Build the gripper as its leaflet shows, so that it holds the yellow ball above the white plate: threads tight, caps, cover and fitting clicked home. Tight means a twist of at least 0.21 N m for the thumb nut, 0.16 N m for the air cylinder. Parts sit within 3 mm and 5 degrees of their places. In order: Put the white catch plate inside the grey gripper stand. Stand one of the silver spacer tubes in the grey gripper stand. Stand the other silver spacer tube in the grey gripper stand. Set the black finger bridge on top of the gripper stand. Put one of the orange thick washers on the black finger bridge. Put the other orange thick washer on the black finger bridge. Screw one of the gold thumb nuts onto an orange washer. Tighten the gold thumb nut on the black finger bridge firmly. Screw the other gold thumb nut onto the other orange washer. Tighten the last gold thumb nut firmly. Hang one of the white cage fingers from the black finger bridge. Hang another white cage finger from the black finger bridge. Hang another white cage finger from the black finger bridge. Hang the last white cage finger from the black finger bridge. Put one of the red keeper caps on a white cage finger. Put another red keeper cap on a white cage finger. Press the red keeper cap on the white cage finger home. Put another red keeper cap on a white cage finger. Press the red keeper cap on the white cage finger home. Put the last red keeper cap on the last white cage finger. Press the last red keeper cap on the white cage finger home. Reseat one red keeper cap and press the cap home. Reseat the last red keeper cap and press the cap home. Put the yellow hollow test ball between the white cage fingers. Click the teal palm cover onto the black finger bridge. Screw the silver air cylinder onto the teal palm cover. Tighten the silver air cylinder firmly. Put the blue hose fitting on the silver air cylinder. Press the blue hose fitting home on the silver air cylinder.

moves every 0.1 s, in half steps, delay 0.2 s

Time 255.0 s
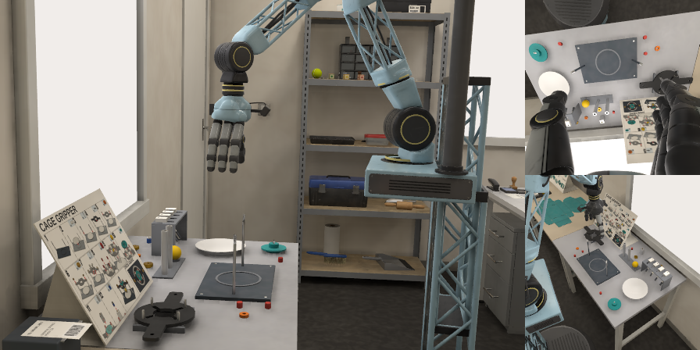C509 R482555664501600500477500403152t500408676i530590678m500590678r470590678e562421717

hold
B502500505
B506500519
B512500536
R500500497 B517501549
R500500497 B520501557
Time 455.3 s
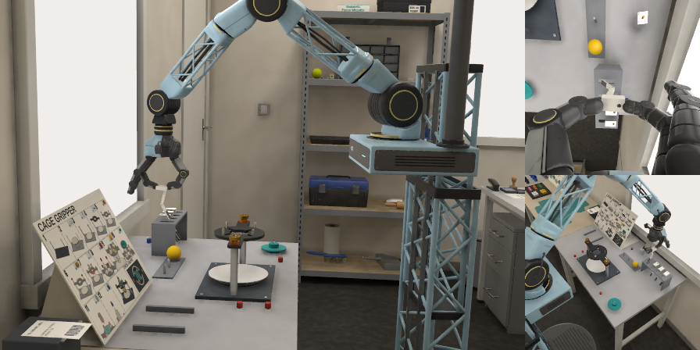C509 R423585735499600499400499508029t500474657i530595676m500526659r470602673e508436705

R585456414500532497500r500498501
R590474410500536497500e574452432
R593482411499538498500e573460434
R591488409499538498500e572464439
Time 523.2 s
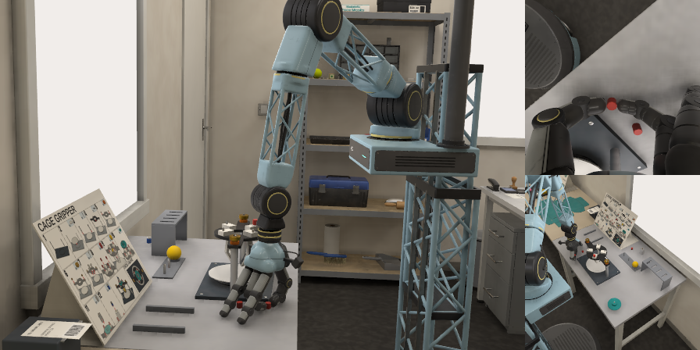C509 R509643621501600500432500426015t500478657i530622659m500517660r470622660e532461636

R498500501t500502499i500502498m500496498r500502498
R500482503t500508496i500499501m500486492r500499501
R501458502t500513492i500495504m500478485r500496504
R501420502t500515491i500492506m500477485r500493506
R498394504t500516492i500492506m500476486r500492506
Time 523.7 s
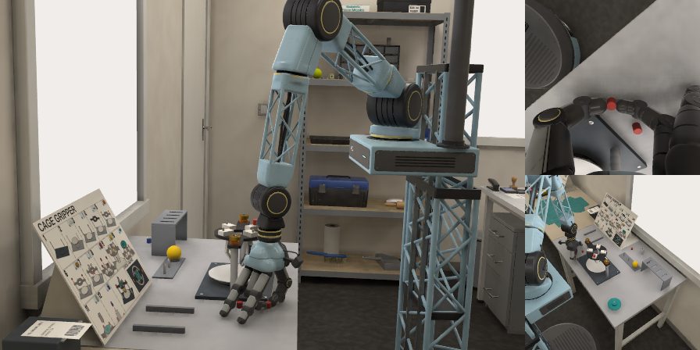C509 R509641621500600500432500426010t500480657i530621661m500514659r470620661e533457637

R491384517500502500500i500492506r500492506
R483388533502504499500t500515492i500492505m500476485r500493505e545410546
R475398552502504499500i500493504r500494504e534420554
R464408568502504499500e521430562
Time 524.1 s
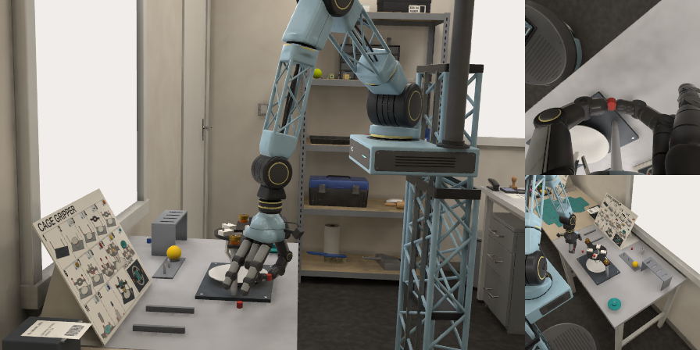C509 R508619623500600499432499427009t500481657i530611668m500514659r470611668e542438645

R457422581502504499500i500494503m500475484e504440568
R453434590502504499500i500493504r500497501e497450568
R449446598502506499500e490462569
R449456600502506499500i500495502r500496502e486470567
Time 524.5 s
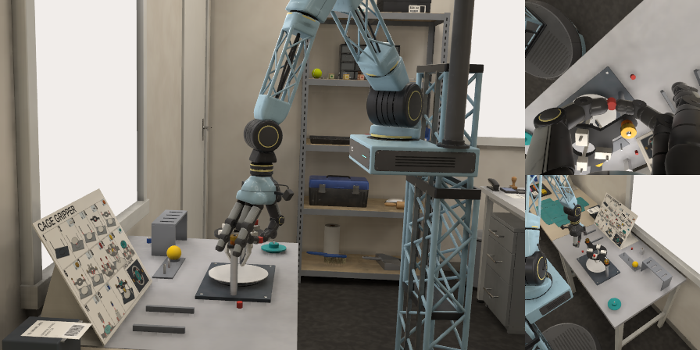C509 R500600638500600499430500429009t500481657i530603672m500514659r470606671e544424660

R446466603r500494503e481476563
R444474604502504499500e474484561
R445488606502506499500i500498501r500495502e466494557
R447502602r500496502e459504552
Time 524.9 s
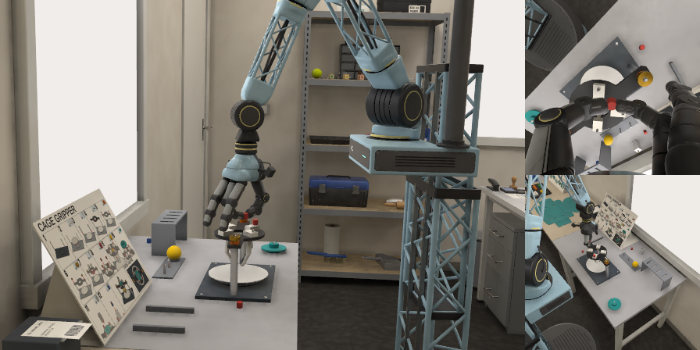C509 R489591659501600500427500431009t500481657i530596675m500514659r470600674e540419675

R459520577500504500500e457514536
R474530548e460520521
R489522521e476514506
Re494504499
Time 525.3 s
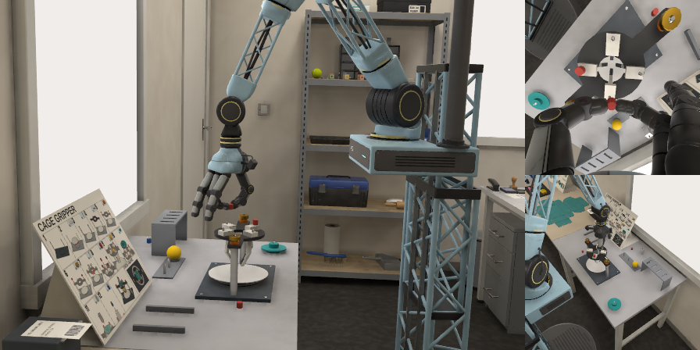C509 R479593678501600499425500434009t500481657i530595676m500514659r470596676e531421683

hold
hold
R499520498
R500536497
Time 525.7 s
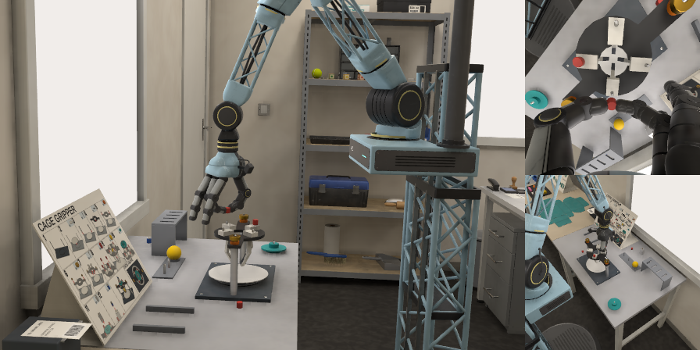C509 R478595679501600499425500434009t500481657i530595676m500514659r470596676e530422683

R500536497
R502522499
R503510500
hold
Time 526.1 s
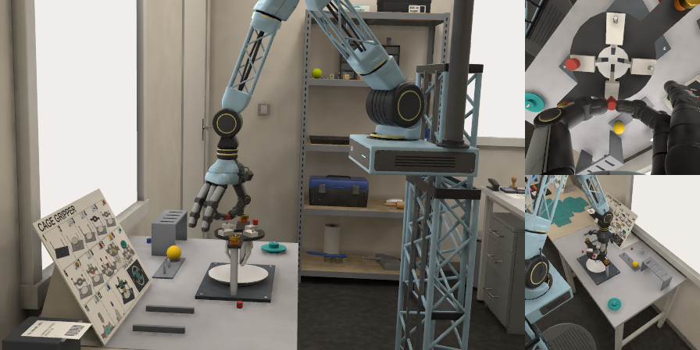C509 R478601679501600500425501434009t500481657i530595676m500514659r470595676e525426682

hold
hold
R502502499t500511494m500481489r500499500
R502506499t500504498m500493497
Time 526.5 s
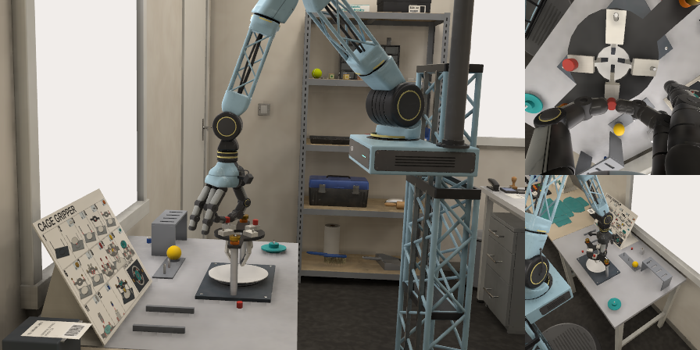C509 R478602679501600500425500434009t500481657i530595676m500514659r470595676e525426683

Rt500499500m500499500r500501500
Rm500501500r500501500
Rt500499500
Rt500499500
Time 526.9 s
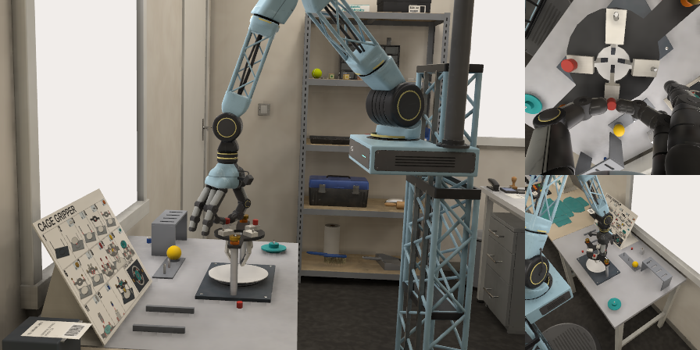C509 R478603679501600499425500434012t500480657i530595676m500515660r470596676e524427683

R500498500t500497500m500502500
R500496500t500493500i500510495m500508499r500509495
R500488500t500490501i500519490m500511500r500516491
R501480502t500494501i500519489m500508500r500520487
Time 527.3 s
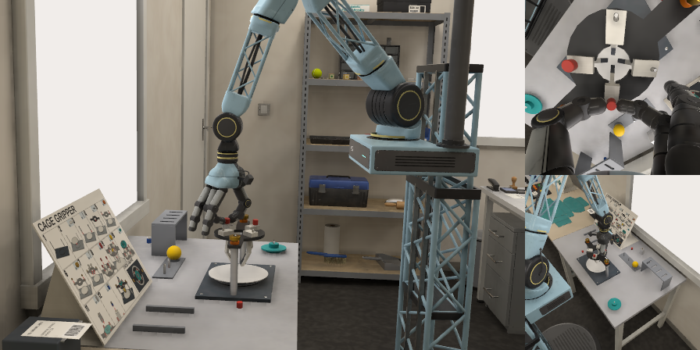C509 R478602679501600499425500434018t500477657i530597675m500518660r470597675e525427683

R505478506t500499501i500514490m500503501r500516489
R511482511r500513490
R519488518i500507495r500509493
R524494522
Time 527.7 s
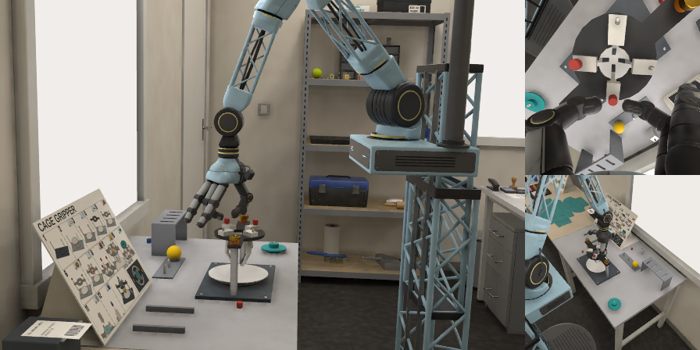C509 R479598680501600499425500434030t500472658i530614666m500525660r470619662e528423684

R518504517i500506495r500502498
R505512506i500505496
R499516498i500505496
R499516498
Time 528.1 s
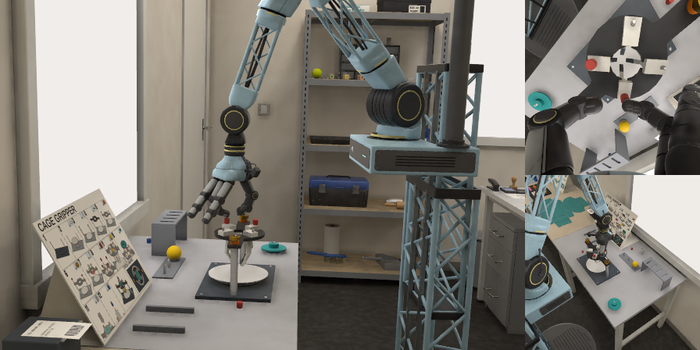C509 R483599683501600499425500434029t500472658i530618663m500525660r470624658e528422686

R502514499i500505496
hold
Rm500503504
hold
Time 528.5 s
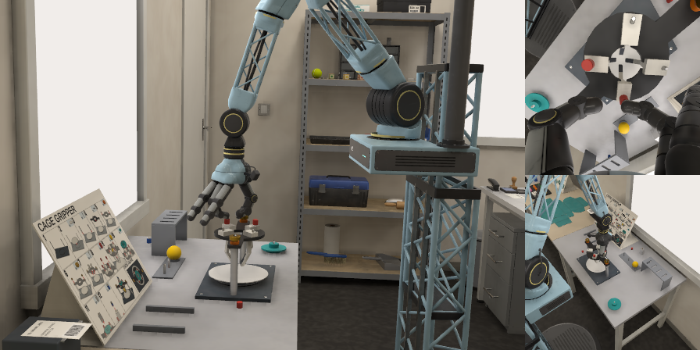C509 R482600683500600499425499434027t500472658i530623658m500523657r470624657e526423686

Rm500504505
Rm500504506
Rm500505506
R503510500m500505507
R503514500m500506507
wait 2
Rm500508508
hold
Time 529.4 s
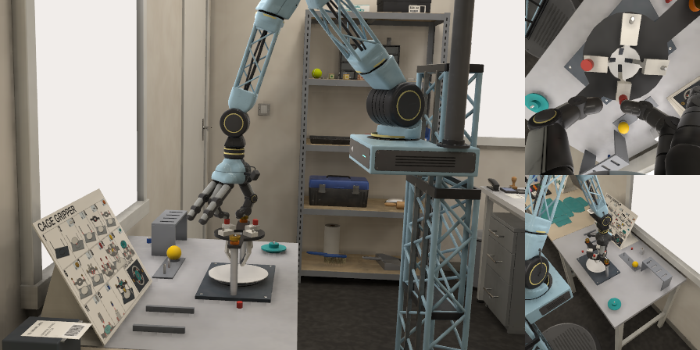C509 R482600683500600499425499434026t500473658i530625657m500523658r470624657e526423687

Rm500509509
hold
R503510500m500510509
R503490500503500498500m500511509
R504466492504504499500
R507442457504512502500m500509505e559466475
R511428423504518505500m500497497e572458475
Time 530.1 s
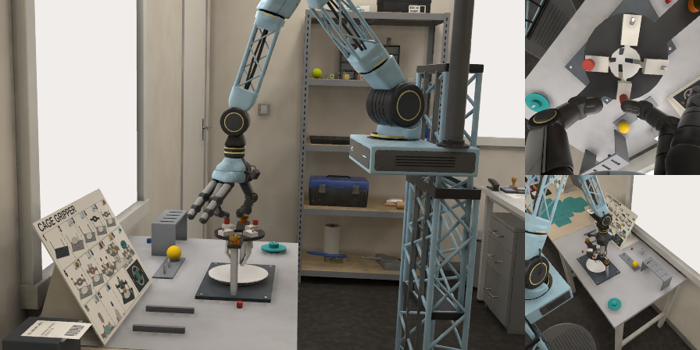C509 R482598683500600499425499434032t500473658i530625657m500529665r470624657e530421685

R514448401506520505500m500493494e561474461
R516480389506522505500m500493494e540498447
R516510384506524505500e521516436
R516524387506526505500e509530427
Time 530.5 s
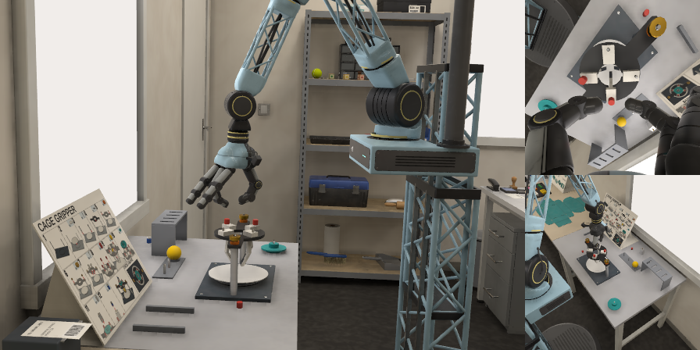C509 R485586666497600503417499445031t500472658i530625657m500528662r470624657e542416678

R516540389508528507500e500542422
R516556389506528508500e495554415
R515572395506528508500e501570400
R513588406506526505500
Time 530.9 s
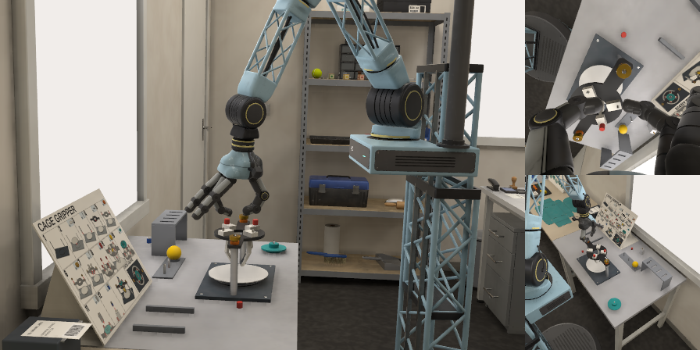C509 R488592642493599510407498463029t500472658i530625657m500525660r470624657e543424661

R513604422506526505500
R507616447506522505500
R504616466504518505500
R500596487502510503500
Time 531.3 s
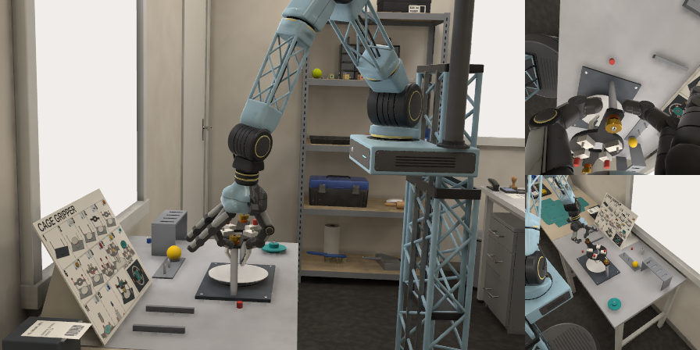C509 R490612624493598517402496481029t500473658i530625657m500525660r470624657e543445638

R500570497
R500536503
hold
hold
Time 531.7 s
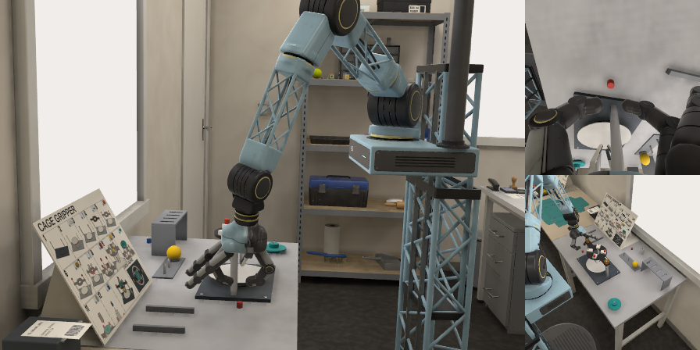C509 R491631621493598521401495488029t500473658i530625657m500525660r470624657e541458630

hold
R500514500m500498500
R501528502t500499500m500499500
R500534503t500502498i500498502m500494497r500498502
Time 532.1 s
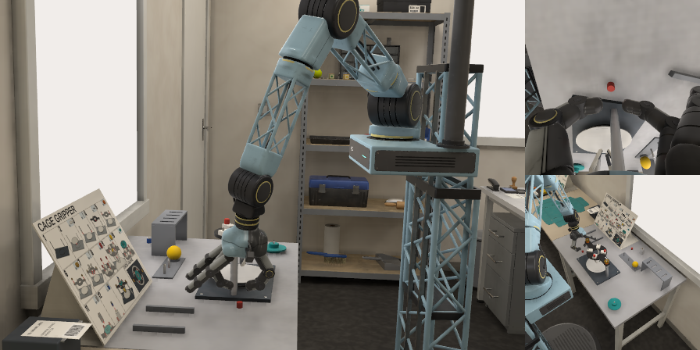C509 R491631621492598520401495487029t500473658i530625657m500525660r470624657e540459630

R498532501t500501500i500500499m500499500r500501500
R500532500t500501499i500499500m500498499r500501500
R500532500t500504499i500497502m500494498r500496503
R500524500t500501500i500503497m500500501r500500499
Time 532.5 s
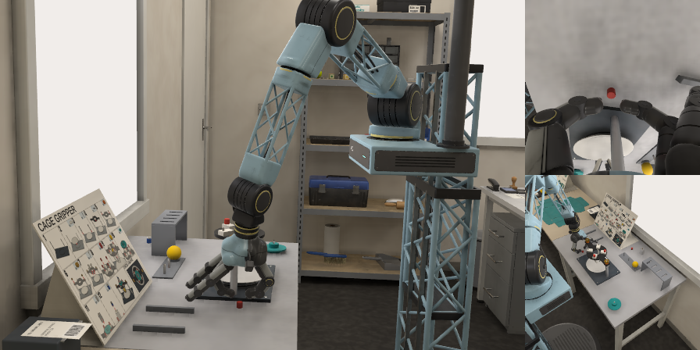C509 R491638621492598520401495487025t500473658i530623659m500522659r470625657e538465628

R501520502m500503502r500502498
Ri500503497m500504502
Ri500503497
Ri500504497
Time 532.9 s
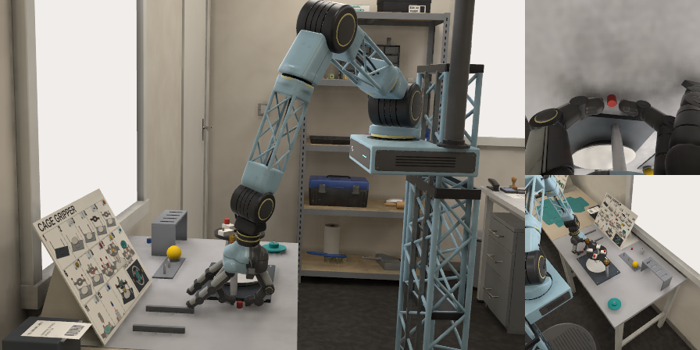C509 R491642621489598518401491487023t500475657i530624658m500522660r470624657e540467626

R497508500
Rt500502501i500500499m500498500
R497504500t500504501i500498502m500495500
R498502501t500504501i500497503m500495500
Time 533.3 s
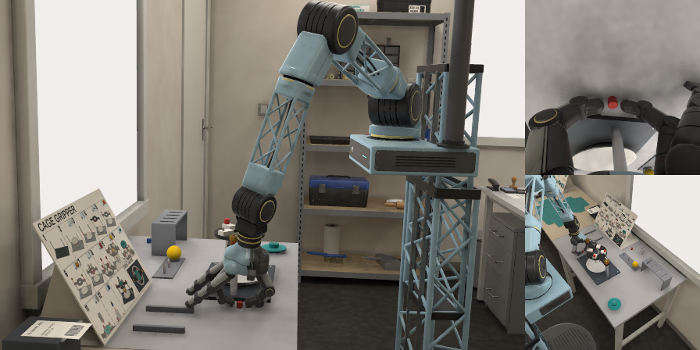C509 R491643621490598519401492487024t500475657i530628654m500523660r470625656e539468626

Rt500504501m500495500
Rt500503500m500495500
Rt500503500m500495500
Rt500499499m500499499
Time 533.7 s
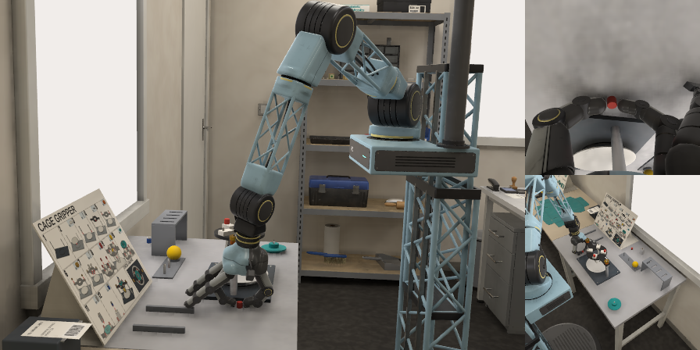C509 R491642621490598519401493487014t500479658i530627654m500517660r470625656e539467626

Rt500505497i500494506m500490494r500496504
Rt500511494i500493506m500481488r500493506
Rt500516491m500476484r500493506
Ri500493506m500478486r500492506
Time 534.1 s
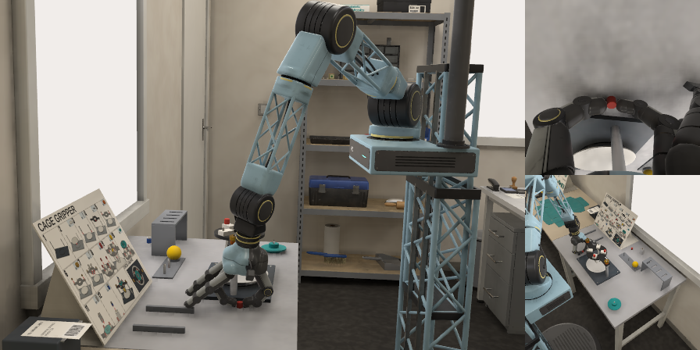C509 R491642621490598519401493487010t500480657i530627655m500514659r470623658e539467626

R501500502t500516492i500493506m500476486r500492506
R501482502r500492506
R501458502i500493506m500476485r500492505
R500422503t500515491i500492506r500492505
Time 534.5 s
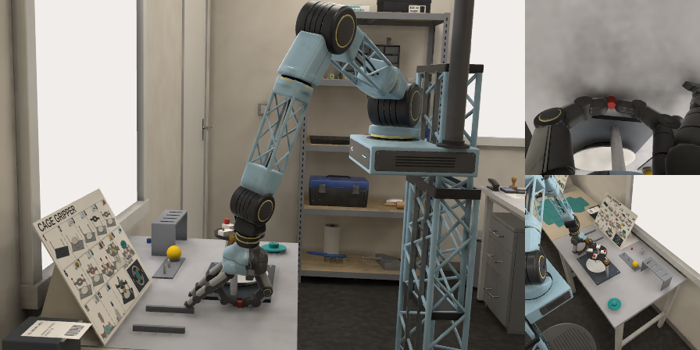C509 R491642621490598519401493487008t500481657i530625656m500514659r470613666e539466627

R496394505i500492506r500492505
R495382514500506500500i500492506r500492505
R493382523500514500500i500492505r500493504
R489384534500526497500i500492505
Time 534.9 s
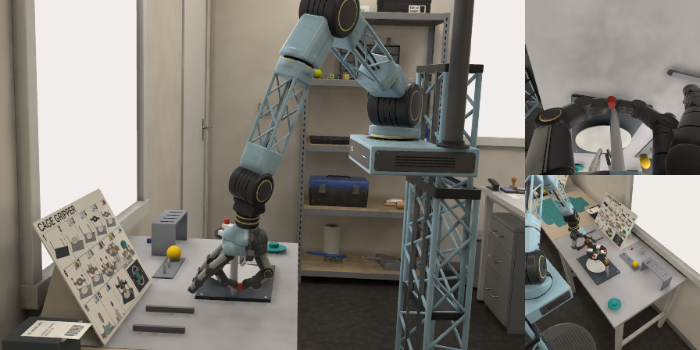C509 R490624622492598519401494488008t500482657i530615664m500514659r470604672e543450634

R484390545500536497500i500492505
R478398560502544499500i500492505r500498500
R477406571502548499500i500492504
R471420583502548499500i500492504r500498501
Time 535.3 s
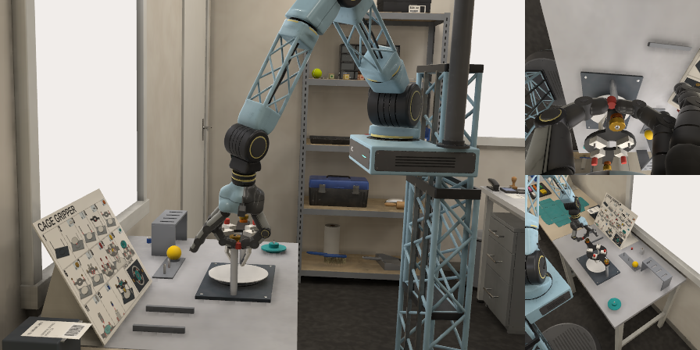C509 R488600630496598520401494508008t500482657i530605671m500514659r470598675e548433646

R465442595502548499500i500493503r500498501
R463482602500546497500
R467520594500542497500
R476544564502532499500
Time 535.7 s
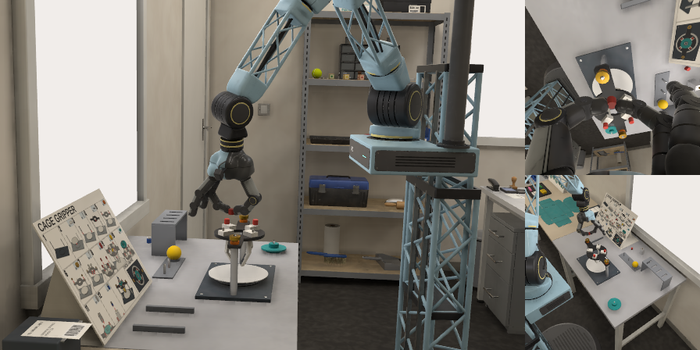C509 R482585648503598520410494542008t500482657i530596675m500514659r470596676e546425657

R488550530503520500500
R499534508
R500512503500502500500
hold
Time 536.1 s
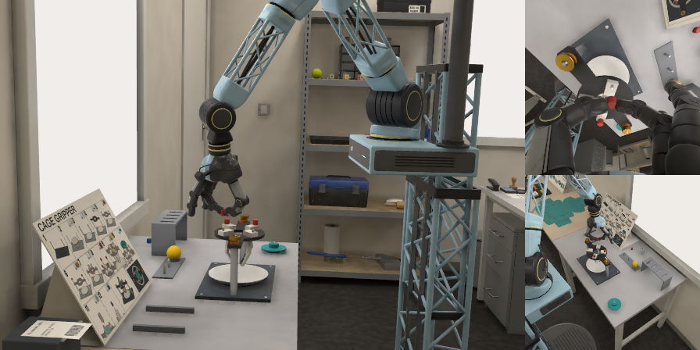C509 R478594659508598520420495560008t500482657i530595676m500514659r470595676e538431657

hold
R500520500
R501536502
R500536503
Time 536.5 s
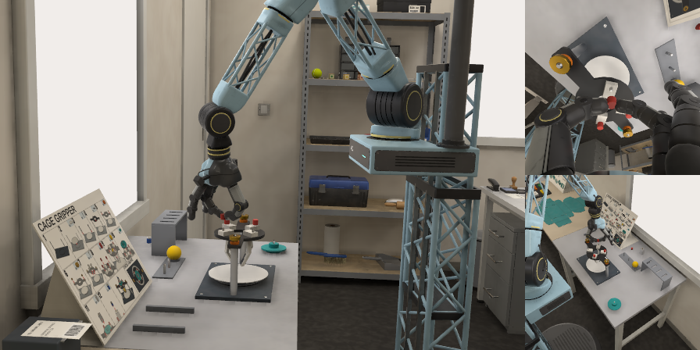C509 R477595660508598519420495560008t500482657i530595676m500514659r470595676e537432657

R501524502
hold
hold
R500500500
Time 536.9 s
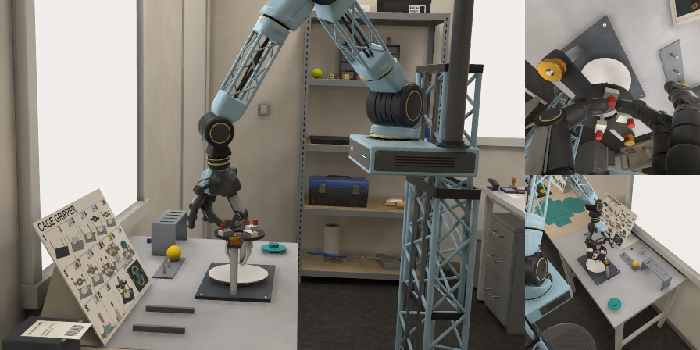C509 R478601660508598520420495560008t500482657i530595676m500514659r470595676e534435655

hold
Rt500512493m500481489
R500504500t500504498m500493497
R498506501t500499500m500499500
Rm500500499
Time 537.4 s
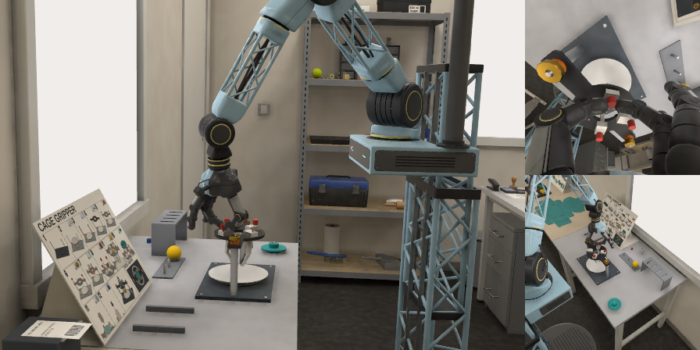C509 R478602660508598519420495560009t500481657i530595676m500514660r470595676e534436655

Rt500499500m500500499
R501500502t500499500
Rt500497500i500502499m500503500r500502499
R500498500t500493501i500511495m500508500r500511494
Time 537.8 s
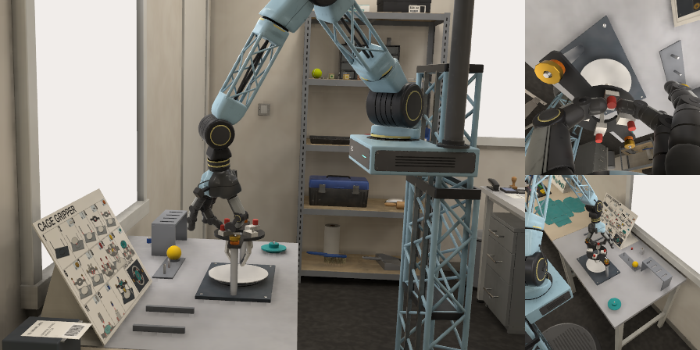C509 R478602660508598519420495560013t500479657i530595676m500516660r470595676e534436655

R500496500t500490501i500520489m500511500r500517491
R500490500t500494500m500507500r500517490
R503486500t500499500i500515490r500516489
R508482497i500512491r500513490
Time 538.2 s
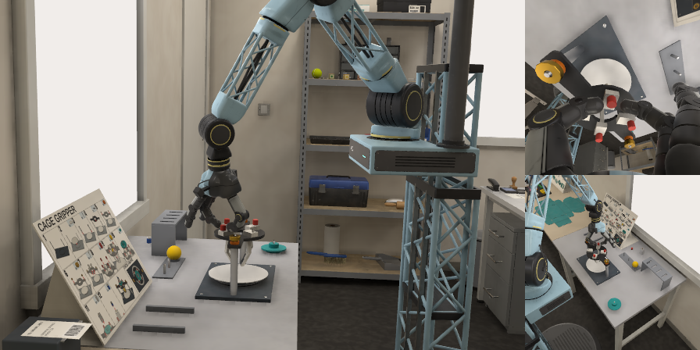C509 R477601660508598519420495560030t500472658i530612667m500525660r470610668e534435655

R511484491
R518488484i500505496r500505496
R523496480r500503498
R517504487i500501499
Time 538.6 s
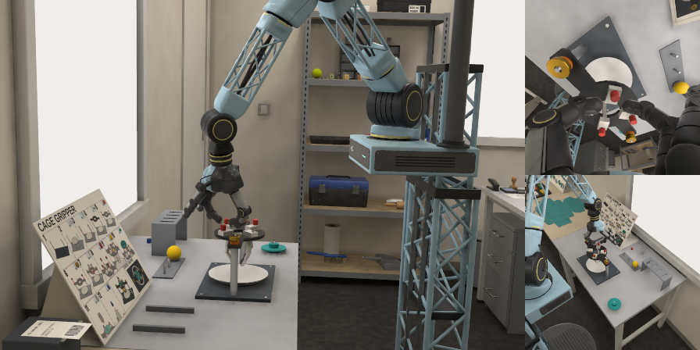C509 R480598658508598519420495560029t500473658i530624658m500525660r470623658e537433655

R506510495
R500516500
R498518501m500500501r500502498
R500514503
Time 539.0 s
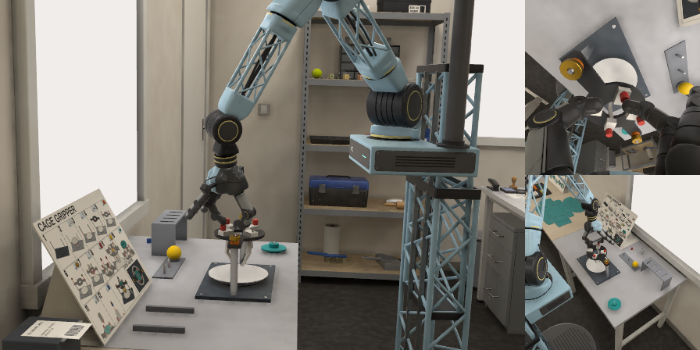C509 R482600656508598519420495560027t500473658i530624657m500524658r470623659e538433654

Rm500502504
Rm500503505r500503497
Rm500504506
Rm500504507
Rm500505507
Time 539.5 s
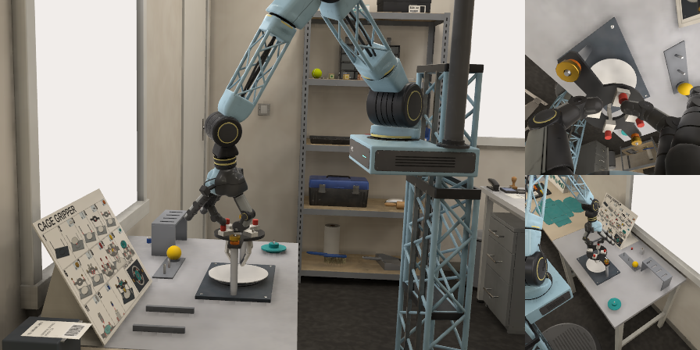C509 R482600657507598519420494560026t500473658i530624657m500523656r470622659e538434654

R500508500m500506507
R494494502500508497500m500506508
R480480510500520497500m500507508
R443484524500552497500m500507506
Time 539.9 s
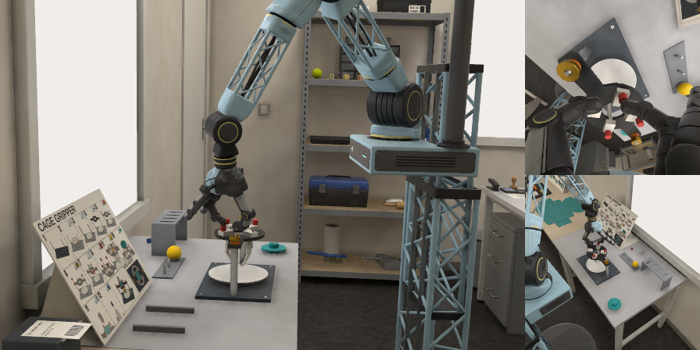C509 R481599657508598520421494562026t500473658i530624657m500523660r470622659e538434654

R408496538500584497500m500502500
R395510541500602497500m500498496
R404516539500604497500m500497496
R413520535499604498500m500497497
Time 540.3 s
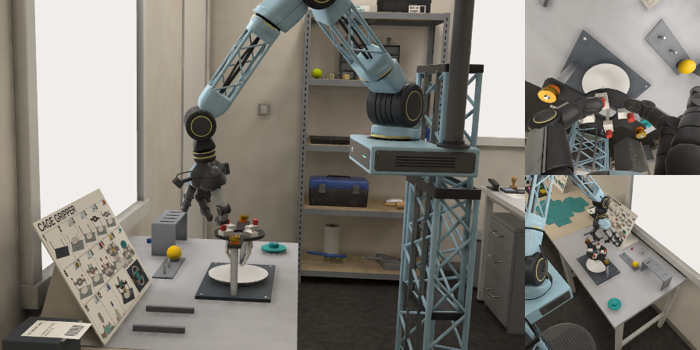C509 R465598663518597513465494593031t500473658i530624657m500528663r470622659e528441656

R416522532499604498500
R416526532499604498500
R418530531499602498500
R418534531497602500500
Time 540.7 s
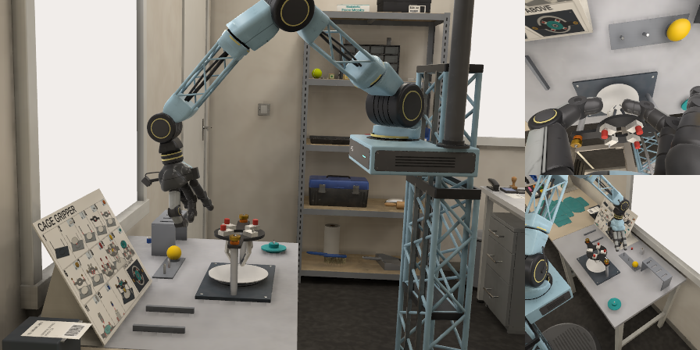C509 R447603669524597497540493591029t500473658i530625657m500525660r470622659e513454661

R412540530498602501500
R405548528497594502500
R400560522497578502500
R403572512497546502500e448596525
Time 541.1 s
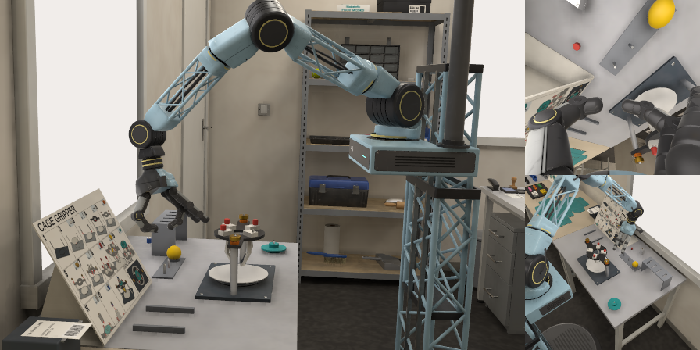C509 R428611675517597481591492540028t500473658i530625657m500525660r470622659e502467667

R414582500
R441576490
R469558483
R487530487
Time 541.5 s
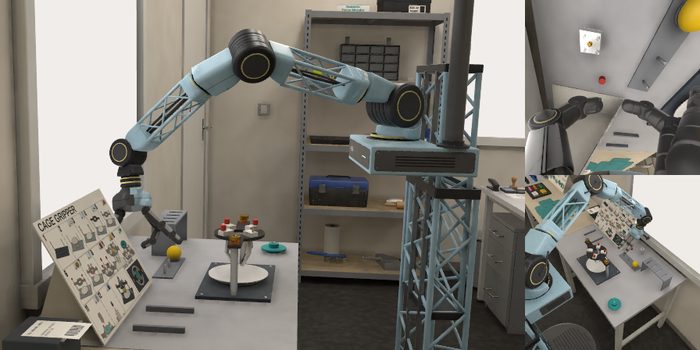C509 R411627676513596477597491521028t500473658i530625657m500525660r470622659e492488672

hold
R500502500
hold
R502502499t500501500m500498500r500502498
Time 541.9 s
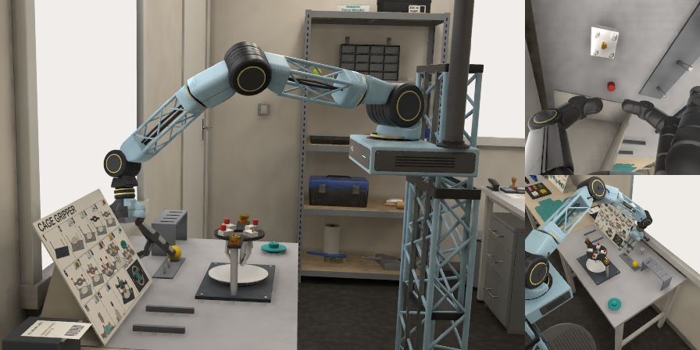C509 R409631674512597477597493521028t500473658i530625657m500525660r470622659e491492673

R502514496m500498499
R504526495t500503498i500496503m500493497r500500499
R503534498t500500499i500500499m500499500r500503497
R500532500500500500500t500502499i500499501m500496499r500503497
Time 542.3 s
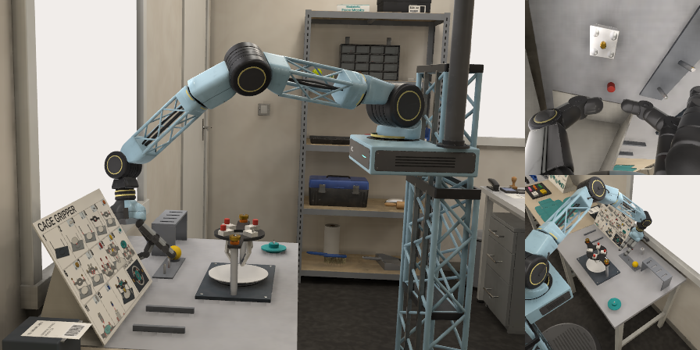C509 R410634673512597477597493521025t500474658i530623658m500522659r470620661e491494672

R500534500t500500501i500503498m500503501r500505496
R500532500
R500524500r500505496
R500516503m500501501r500504496
